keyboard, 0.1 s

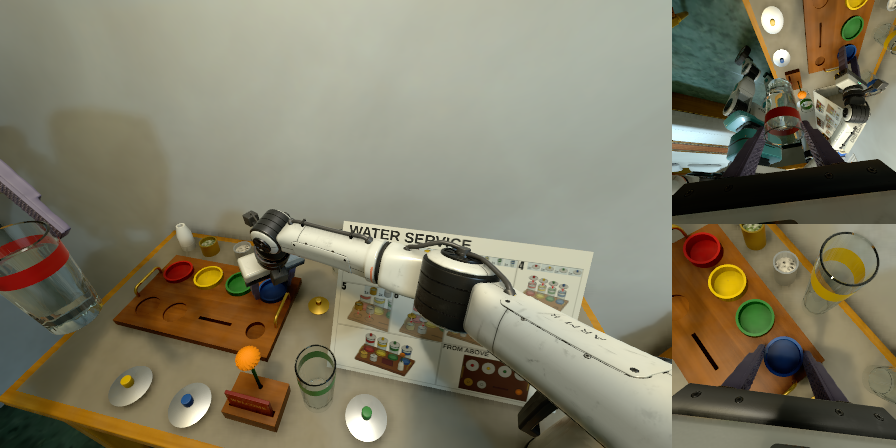R -158 553 460, -19 93 30, 85 0 52, 70. L -330 199 215, 59 78 -23, 35 1 94, 67. Base. Head -14 38. Camera 589, 0 61 79, 100 0 0

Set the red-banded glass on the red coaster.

R> z17 L> x10
